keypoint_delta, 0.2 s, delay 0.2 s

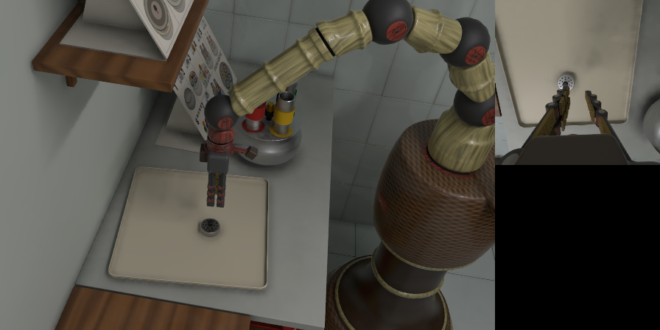R 16 1058 982, 1 100 0, 4 0 100, 34. Camera 1168, 6 69 72, 100 -9 0

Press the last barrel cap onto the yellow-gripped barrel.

R488534468499500499499500499
